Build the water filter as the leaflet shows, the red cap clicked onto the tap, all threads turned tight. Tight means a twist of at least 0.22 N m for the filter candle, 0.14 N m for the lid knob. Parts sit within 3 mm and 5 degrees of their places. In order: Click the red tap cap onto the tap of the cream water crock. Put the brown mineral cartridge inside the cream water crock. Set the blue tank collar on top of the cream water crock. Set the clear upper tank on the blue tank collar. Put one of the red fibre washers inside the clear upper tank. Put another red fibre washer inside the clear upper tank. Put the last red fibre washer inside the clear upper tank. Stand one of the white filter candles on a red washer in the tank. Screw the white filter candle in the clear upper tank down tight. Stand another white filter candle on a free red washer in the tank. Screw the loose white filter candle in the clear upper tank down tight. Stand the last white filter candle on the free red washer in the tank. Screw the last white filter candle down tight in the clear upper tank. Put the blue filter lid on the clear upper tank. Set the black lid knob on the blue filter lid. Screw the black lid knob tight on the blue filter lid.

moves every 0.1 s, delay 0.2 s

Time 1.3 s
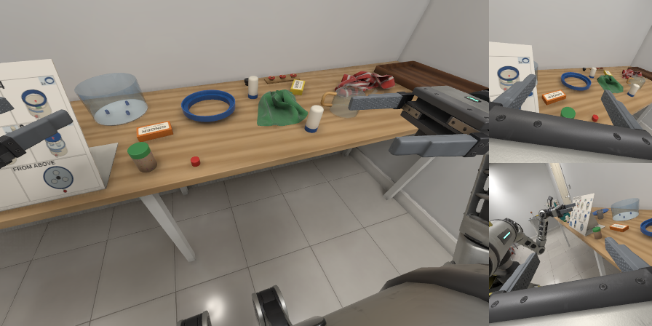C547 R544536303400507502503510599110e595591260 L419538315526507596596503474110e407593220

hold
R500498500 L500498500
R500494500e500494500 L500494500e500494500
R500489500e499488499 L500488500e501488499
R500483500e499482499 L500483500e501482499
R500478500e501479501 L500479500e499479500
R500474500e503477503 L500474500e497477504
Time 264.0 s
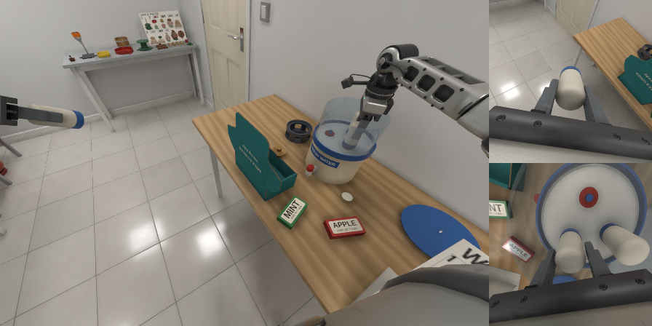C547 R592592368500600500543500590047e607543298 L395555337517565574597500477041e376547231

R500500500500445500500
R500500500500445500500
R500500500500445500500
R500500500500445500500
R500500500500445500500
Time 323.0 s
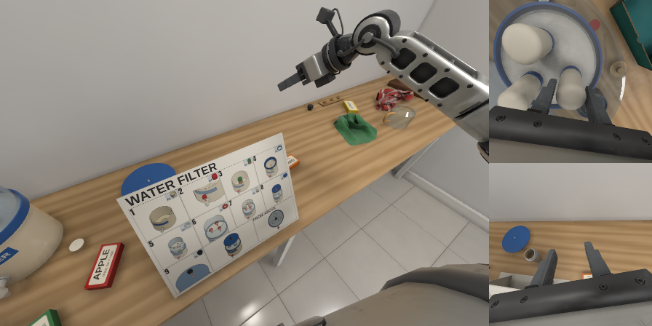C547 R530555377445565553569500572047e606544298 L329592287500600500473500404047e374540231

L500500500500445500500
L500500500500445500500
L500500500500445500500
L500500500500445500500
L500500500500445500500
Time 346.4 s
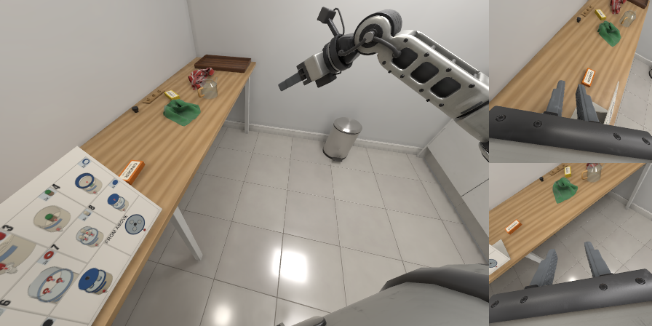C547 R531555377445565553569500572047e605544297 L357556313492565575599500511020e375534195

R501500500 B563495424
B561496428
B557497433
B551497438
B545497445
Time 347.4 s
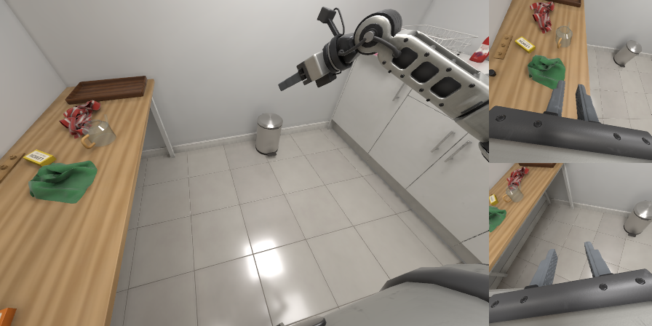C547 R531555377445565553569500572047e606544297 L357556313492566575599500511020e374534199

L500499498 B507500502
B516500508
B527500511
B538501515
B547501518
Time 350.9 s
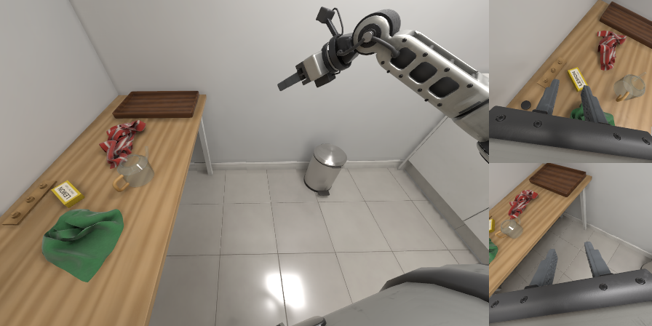C547 R530555377445565553569500572047e606544298 L337581305471564571593500537044e374528199

L471545487500489500500
L470545487500489501506
L470544488501489501500
L471544488501489500505
L471544488501489500500
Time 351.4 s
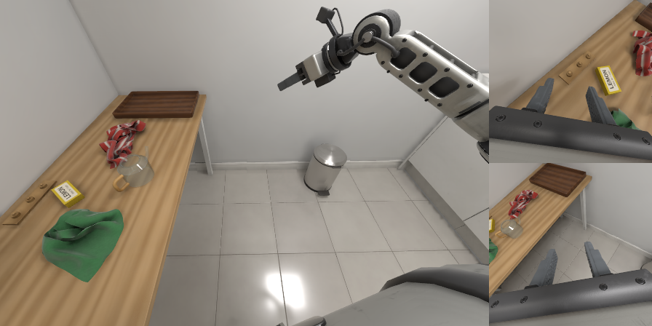C547 R530555377445565553569500572047e606544298 L321606298457563565584500555055e375543202

L474544489500489501500
L483540493500491501500
L492532497500493501500
L497517499500496501500
L499506499500498500500
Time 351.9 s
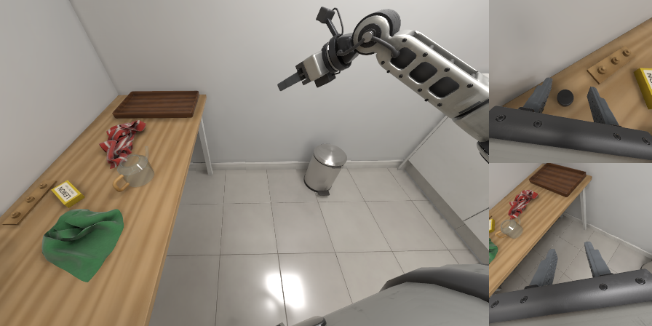C547 R530555377445565553569500572047e606544298 L309629293446562557572500569060e380563210

hold
hold
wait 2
L501499501
hold
hold
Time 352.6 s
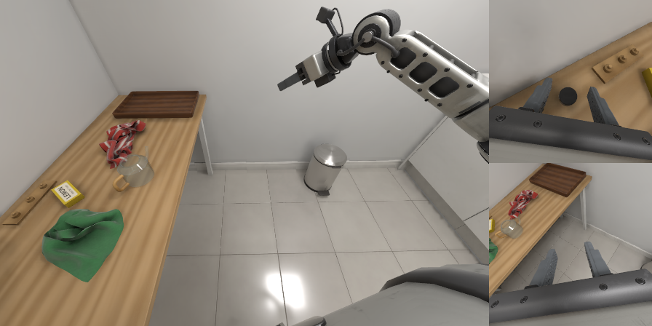C547 R530555377445565553569500572047e606544298 L309632293444562555570500571060e382567213

hold
L500509500
L500517500
L500518500
L499514500
L499508500
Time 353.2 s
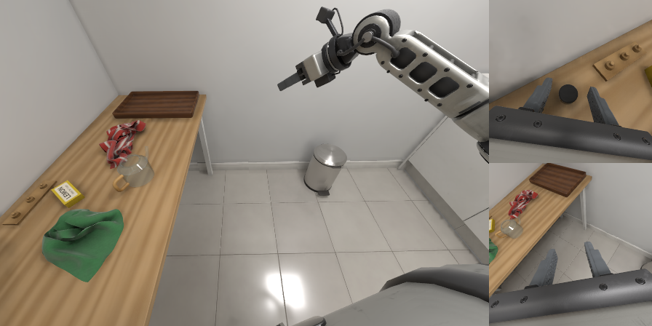C547 R530555377445565553569500572047e606544298 L309636293444562555570500571060e383569215

hold
hold
hold
hold
L501499500500500500460
L501499500500500500460
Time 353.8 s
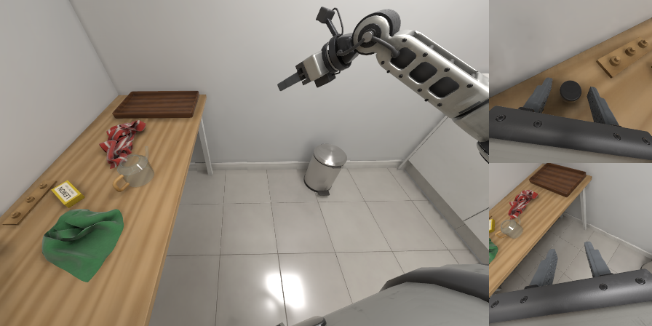C547 R530555377445565553569500572047e606544298 L309639293444562555570500571060e384570218

L500500500500500500460
hold
hold
L500500500500500500460
L500500500500500500490
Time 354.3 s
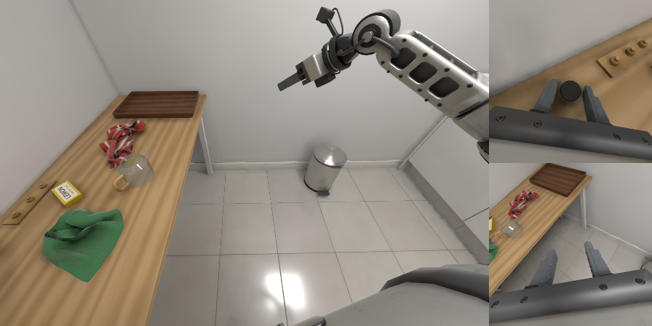C547 R530555377445565553569500572047e606544298 L309639293444562555570500571033e384570218

L500500500500500500490
L500500500500500500490
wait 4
L500486501500502500500
L501470501500503500500
L501456500500506500500e483466478
L501448501500509500500e481456479
L502444501499509499500
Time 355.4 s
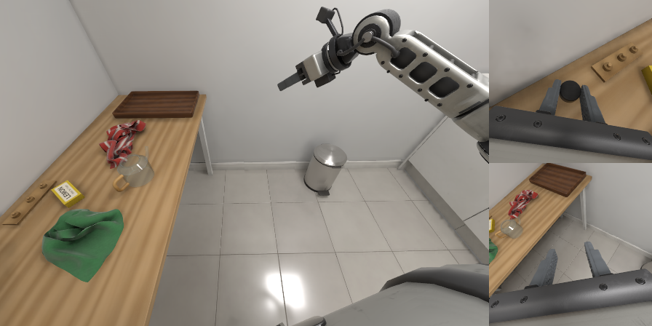C547 R530555377445565553569500572047e606544298 L309631293446562557573500569032e382567214

L504445501499509499500
L505445502500510499500
L508445504500511499500
L514446507500511500500
L520448509500511500500
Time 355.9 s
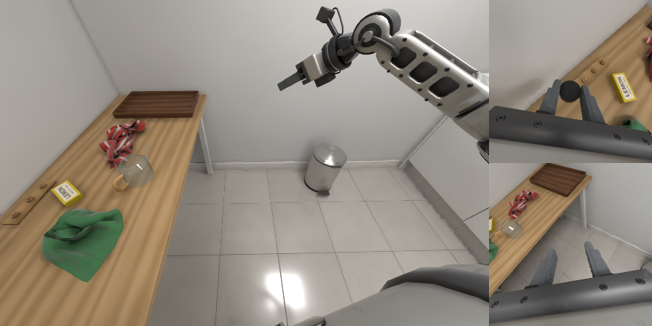C547 R530555377445565553569500572047e606544298 L311600294457563565584500555032e374544204

L526452512499510499500
L532456514499510499500
L537461516500510500500
L540465517500510500500
L543468518500510499500
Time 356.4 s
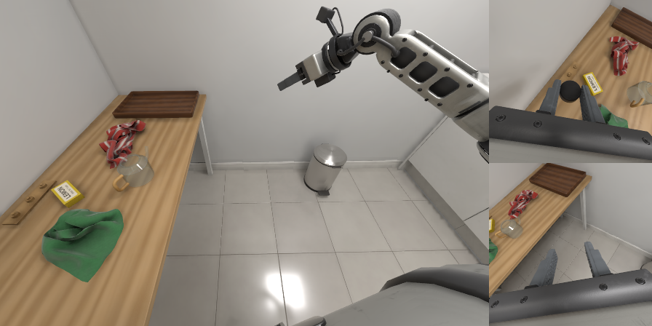C547 R530555377445565553569500572047e606544298 L325574300471564571593500537032e374528198

L544469518499510499500
L545470518499510500500
L543473518500509500500
L533486514500508499500
L521498509500507499500
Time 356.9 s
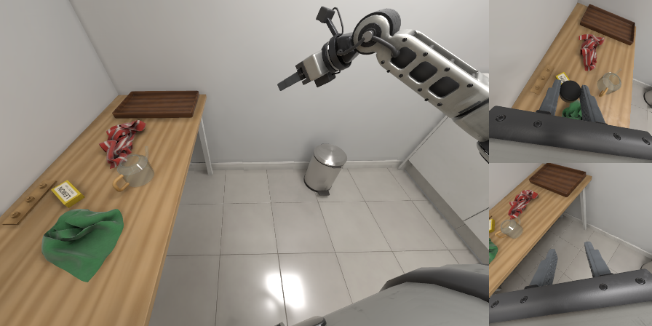C547 R530555377445565553569500572047e606544298 L349556309485565574598501519032e374527198

L510502505
L504501501500502500500
hold
hold
L499501500
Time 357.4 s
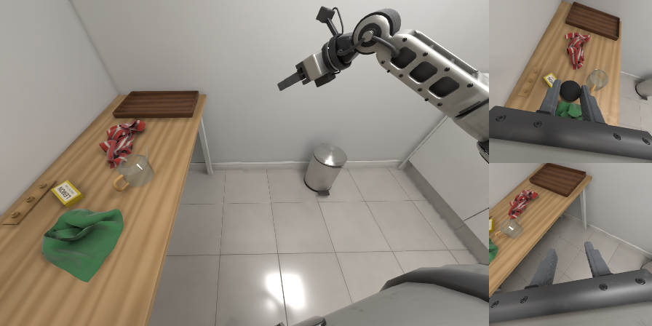C547 R530555377445565553569500572047e606544298 L357555312492565575599500511032e374532201

hold
hold
L499501500
hold
hold
hold
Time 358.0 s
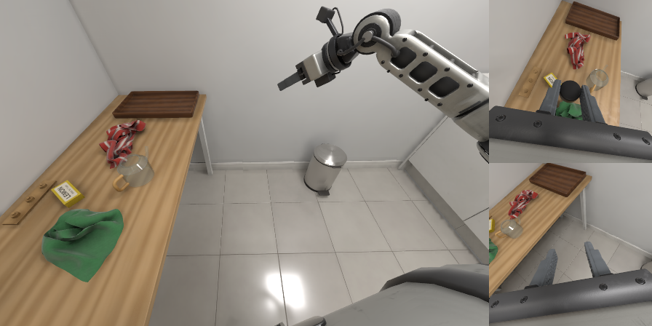C547 R530555377445565553569500572047e606544298 L356555312492565575599500511032e374532201

B498500499
B494500498
B488500496
B482500494
B475500492
B469500489
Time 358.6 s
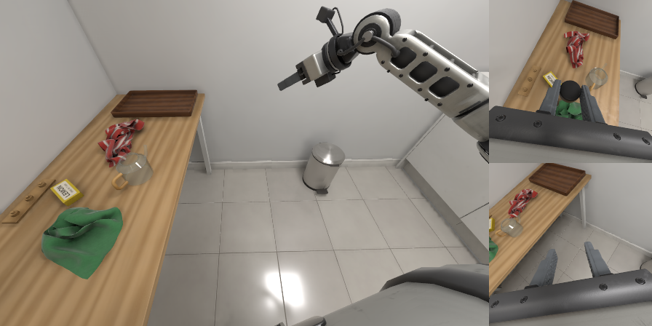C547 R530555377445565553569500572047e606544298 L357555312492565575599500511032e374532201

B464501487
B459501486
B454501484
B449501482
B444501481
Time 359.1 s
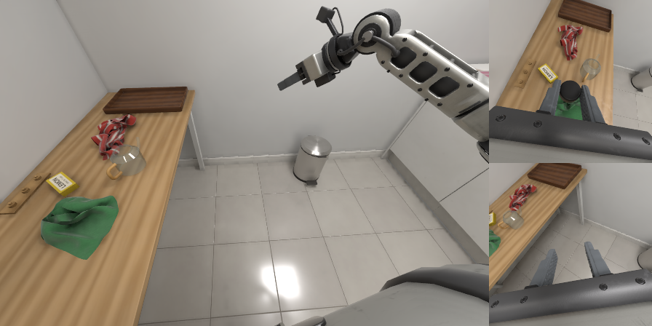C547 R530555377445565553569500572047e606544298 L356555312492565575599500511032e374532201

B440501480
R501499499 L501500500 B438501478
B435501477
B432501476
B430502476
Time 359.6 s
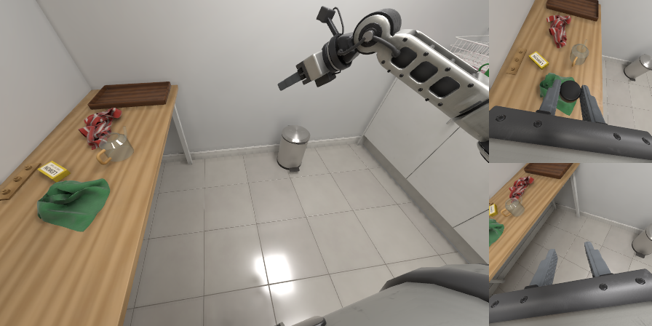C547 R530555377445565553569500572047e604544302 L357555313492565575599500511032e373533204

B429502476
B428502475
B428501475
B428501475
B428502475
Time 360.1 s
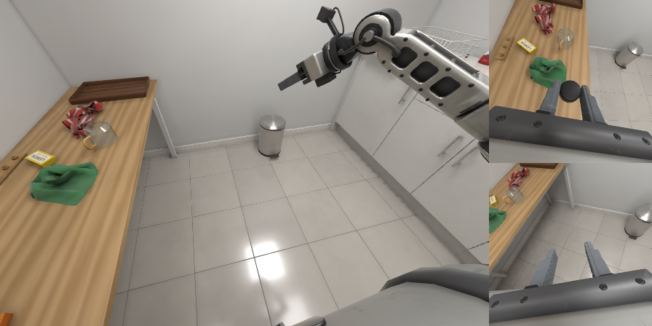C547 R530555377445565553569500572047e604544303 L357555313492565575599500511032e373533204

B430502475
B432502476
B434501478
B437501479
B441501479
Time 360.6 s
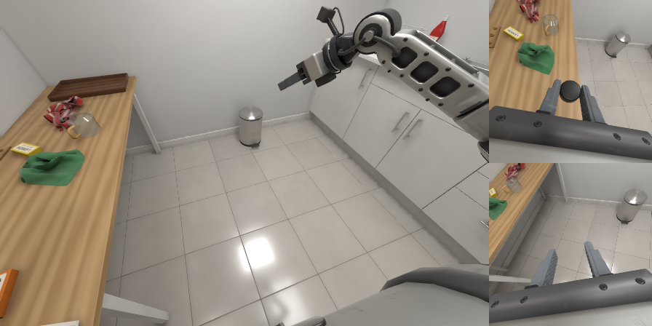C547 R530555377445565553569500572047e606544298 L357555313492565575599500511032e374533202

B445501480
R499501501 B449501482
L499500500 B453501484
B458500486
B464500488
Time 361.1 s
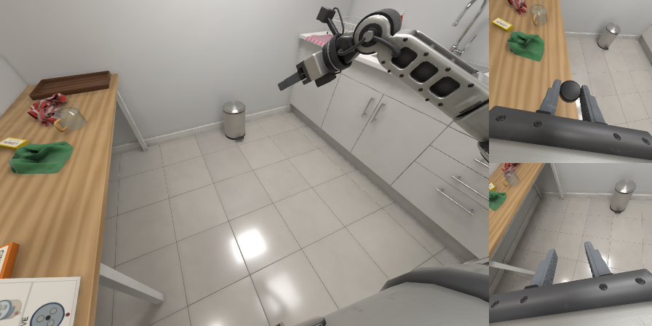C547 R530555377445565553569500572047e605544301 L357555313492565575599500511032e373533203

B470500489
B476501491
B481500494
B487500496
B494500498
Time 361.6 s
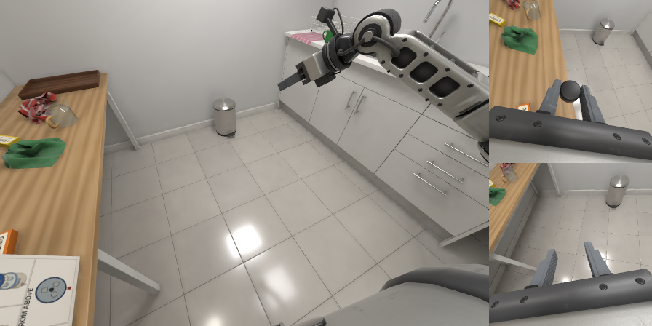C547 R530555377445565553569500572047e606544299 L356555313492565575599500511032e373533202

B496500502
B490500512
B479500524
R499498497 L500498496 B468499535
B458498545
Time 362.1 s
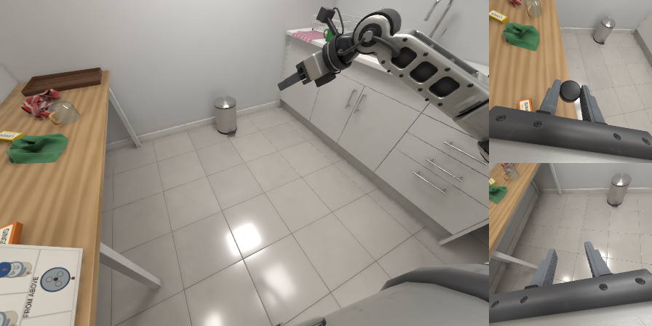C547 R530555377445565552569500572047e607544297 L357555312492566575599500511032e373533203

L500500498 B450497555
R500499499 L500499498500499500500 B444497563
R499499499 B439497568
B436496571
B434495574
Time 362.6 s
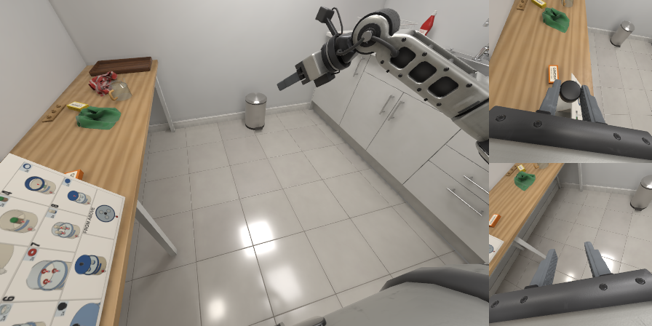C547 R530555377445565553569500572047e606544298 L356555312491565575599500512032e374531200

B434495574
B436496572
B439496568
B444496562
B451497555
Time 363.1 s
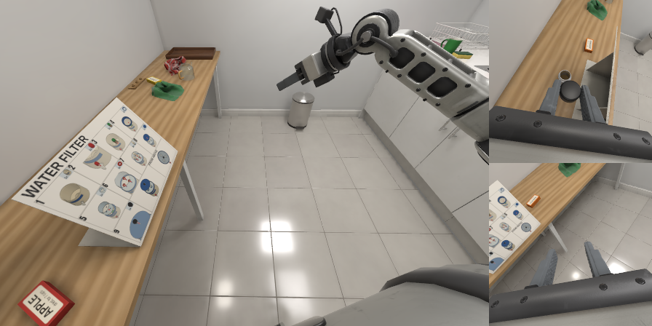C547 R530555377445565553569500572047e606544299 L356555312491565575599500512032e374531201

B460498546
L500501502 B469499536
R501501502 B478500525
R502501501 B488500513
R502501501 L501501503
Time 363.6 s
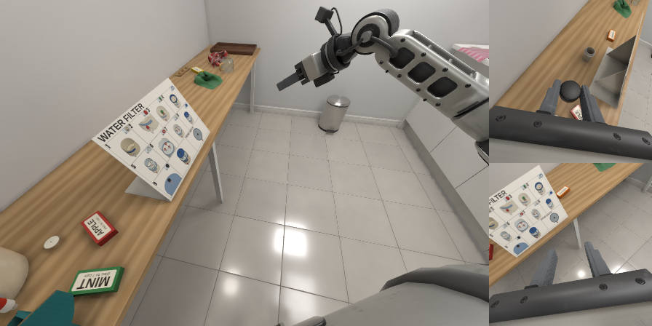C547 R530555377445565553569500572047e606544299 L356555312491565575599500512032e374532201

L501501503
hold
hold
hold
R500500500
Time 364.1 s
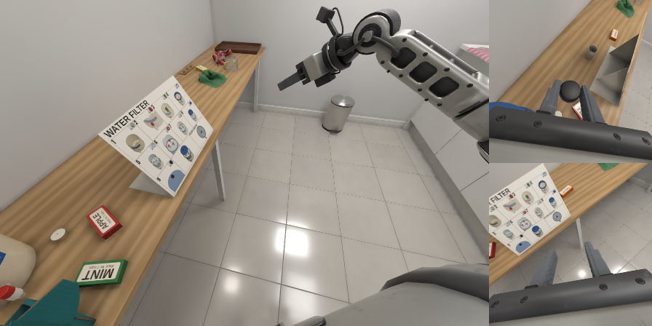C547 R530555377445565553569500572047e606544298 L357555312491565575599500512032e374532201

hold
hold
L506489495500499500500
L512477490500498500500
L517466486500497500500
L520460483501496500500
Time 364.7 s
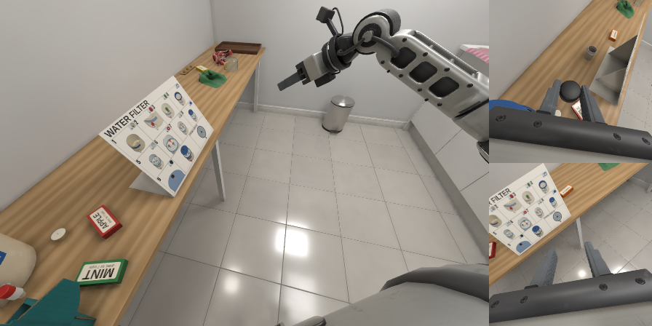C547 R530555377445565553569500572047e606544298 L358552311490565575599500513032e374531200

L522457482501495500500
L522457482500496500500
L522458482500496500500
L521459481500496500500
L518462475500495500500
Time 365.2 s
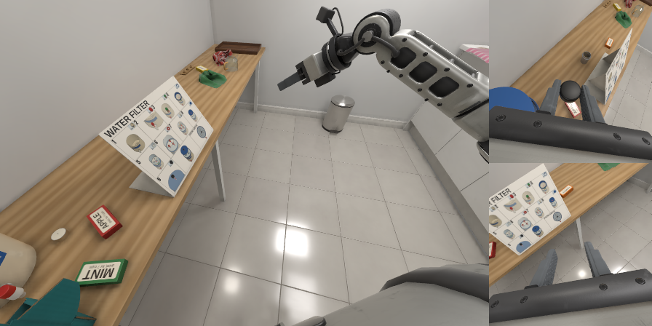C547 R530555377445565553569500572047e606544298 L369530302484565575598500521032e377516192

L512469469501494500500
L500489466501494500500e519491468
L488509467500495500500e524494462
L479521469500495500500e525499463
L474529472500495500500
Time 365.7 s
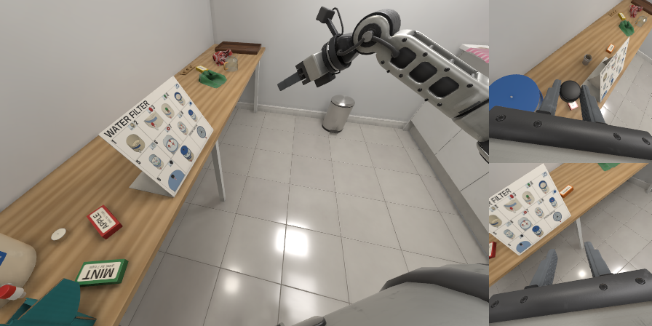C547 R530555377445565553569500572047e606544298 L374516286476564573595500531032e384509181

L470534477500495500500
L467537484500495500500
L465538492500495500500
L464538499500495501500
L464538503500495501500
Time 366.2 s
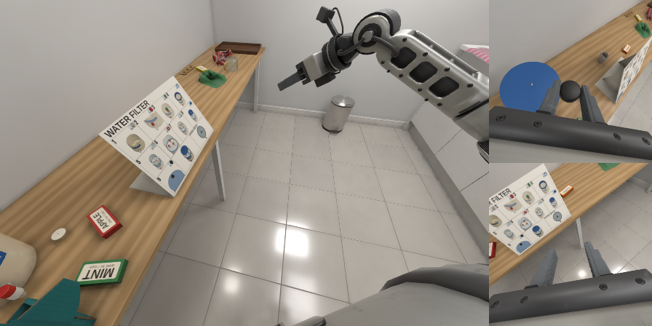C547 R530555377445565553569500572047e606544298 L359533274470563571592499539032e395510166

L464537505500495500500
L464537506500496500500
L464537506500496501500
L467533505501495501500
L473527504501496500500
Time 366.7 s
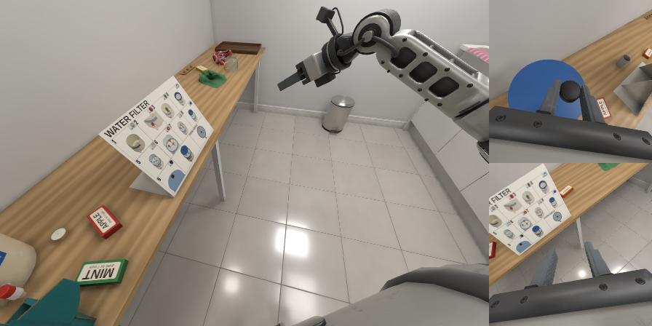C547 R530555377445565553569500572047e606544298 L339554276464563569588500547032e389512172

L482518503500498500500
hold
L499501500
hold
hold
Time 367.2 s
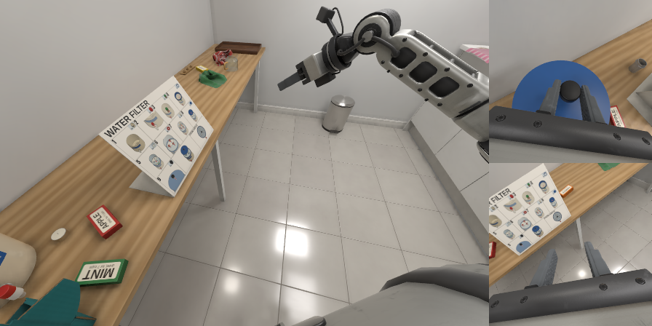C547 R530555377445565553569500572047e606544298 L329564278460562568586500551032e384516178

L500500500
hold
L500499500
L500499501
hold
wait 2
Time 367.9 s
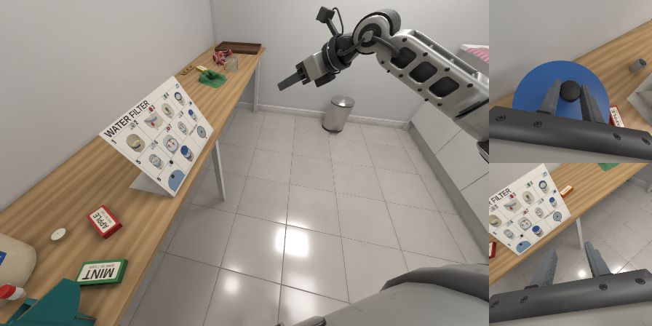C547 R530555377445565553569500572047e606544298 L329564278460562568586500551032e384516178

L500509500
L500517499
L500516499
L500510500
L500505500
hold
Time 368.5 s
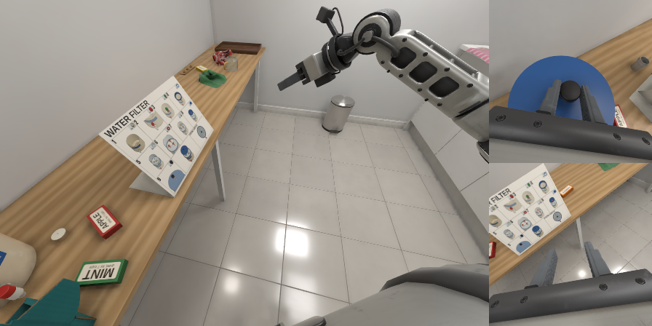C547 R530555377445565553569500572047e606544298 L329569278460562568586500551032e383516179

hold
L500501500500500500512
hold
hold
hold
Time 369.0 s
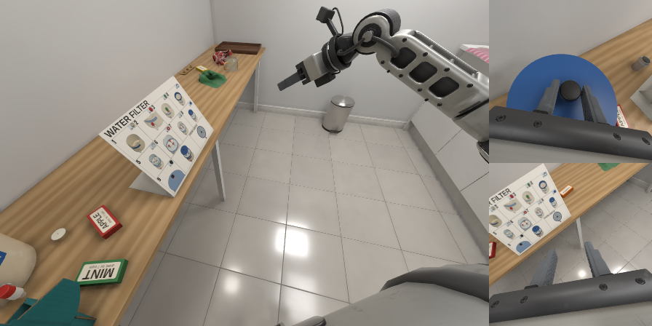C547 R530555377445565553569500572047e606544298 L329571278460562568586500551044e383516179

L500500500496499498500
L499501500491499494500
L500502500487500492500
L501502500485501492500
L501502500485500491500
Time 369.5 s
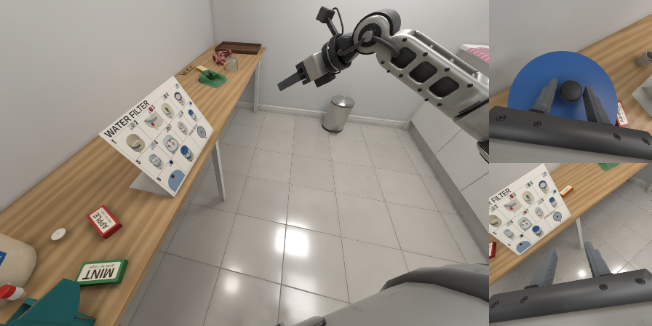C547 R530555377445565553569500572047e606544298 L329571278463570561586500551044e382517181

L500502499486500491500
L500501499486500491500
L501501499485500492500
L501501499485500492500
L500501499485500491500
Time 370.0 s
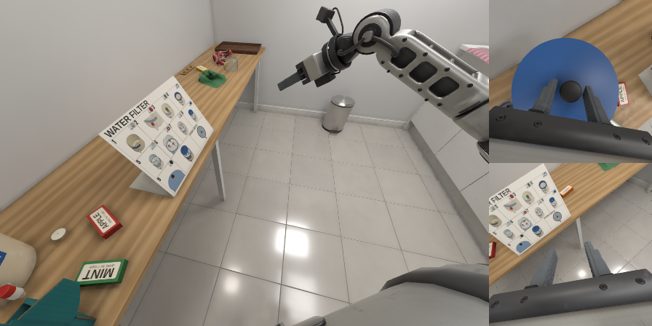C547 R530555377445565553569500572047e606544298 L329572277477589539586500551044e377524191

L500501498486500491500
L501501498486500492500
L501500498485499492500
L502499499485499492500
L502499499488500493500
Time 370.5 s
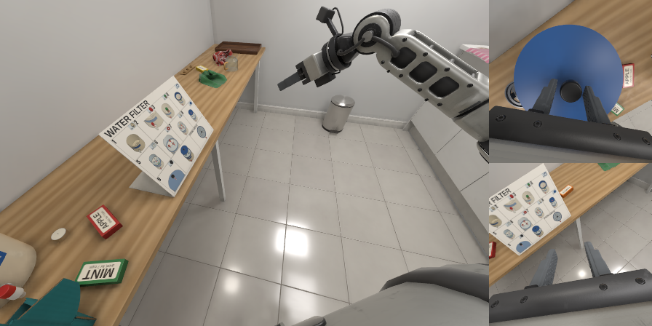C547 R530555377445565553569500572047e606544298 L329572277492599514586500551044e373534209

hold
hold
hold
hold
hold
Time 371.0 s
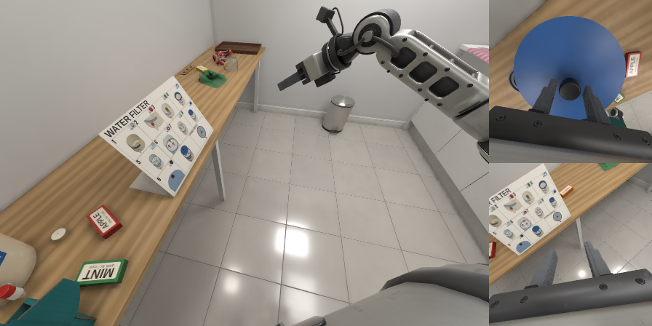C547 R530555377445565553569500572047e606544298 L330572276500600500586500551044e373537222

L499500500500500500460
L499500500500500500460
L500500500500500500467
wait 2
L500501500
L500502500500504500500
L500503500500523500500
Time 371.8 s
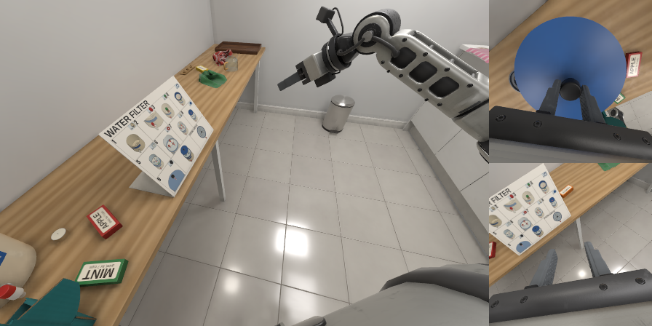C547 R530555377445565553569500572047e606544298 L330572276500600500586500551032e373537222

L500503500500543500500
L500503500500553500500
L500503500500555500500
L500503500500555500500
L499503500500555500500
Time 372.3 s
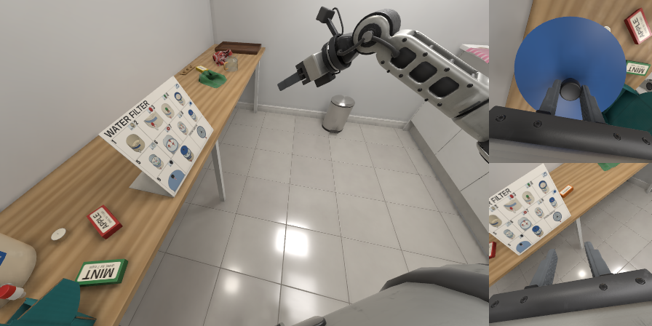C547 R530555377445565553569500572047e606544298 L330572276500600501600500500032e372536222

L499503500500555500500
L499503500500555500500
L499503500500555500500
L499503500500555500500
L499503500500555500500
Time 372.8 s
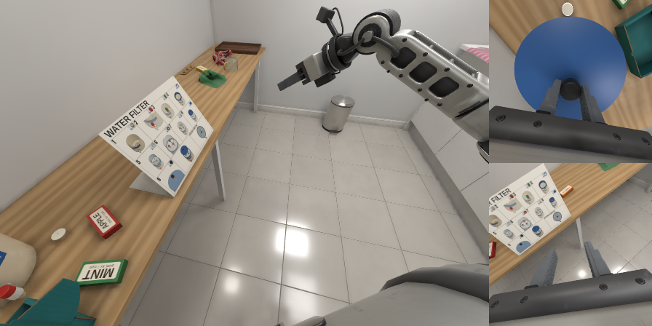C547 R530555377445565553569500572047e606544298 L329572276500600500543500410032e372535222

L499503500500555500500
L499503500500555500500
L499503500500551500500
L499503501500532500500
L499503501500512500500
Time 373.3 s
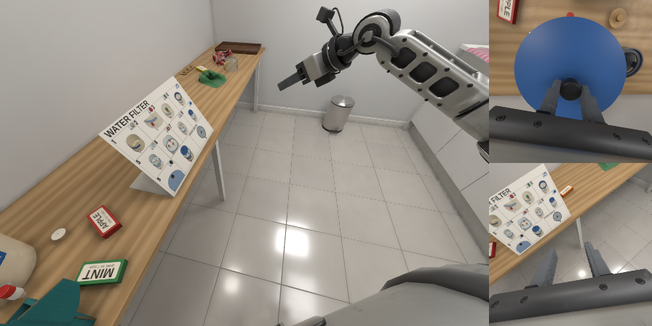C547 R530555377445565553569500572047e606544298 L329572276500600500446500416032e372535221

hold
hold
L499503500500500500510
hold
hold
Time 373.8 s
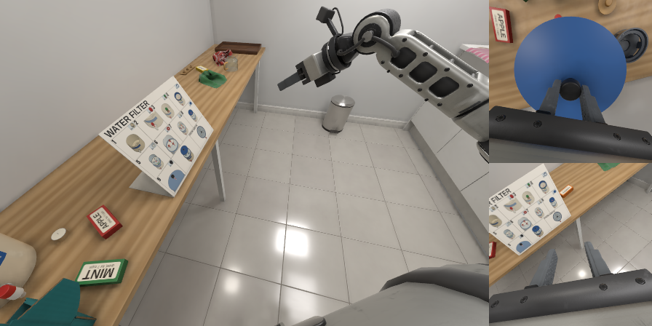C547 R530555377445565553569500572047e606544298 L329572276500600500431500428032e372535221

L500500501
L501499501501497500500
L501499501501477500500
L500500500500456500500
L500500499499447500500
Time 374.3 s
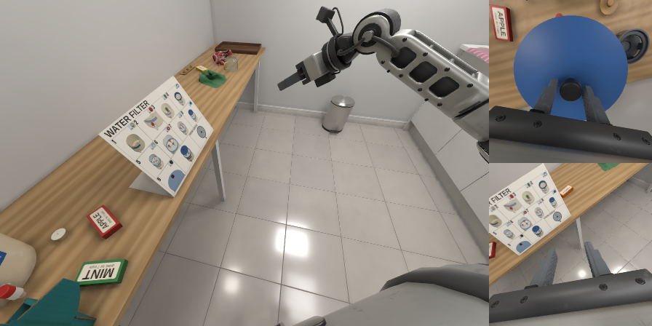C547 R530555377445565553569500572047e606544298 L330572276500600500436500423042e372535221

L500500500500445500500
L500500500500444500500
L500500500500445500500
L500500500500445500500
L500499500500445500500
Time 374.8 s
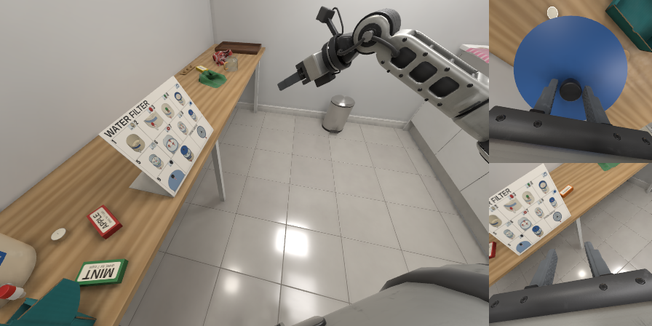C547 R530555377445565553569500572047e606544298 L330572276500600500530500405042e372535221

L500499500500444500500
L500500500500444500500
L500500500500445500500
L500500500500445500500
L500500500500445500500
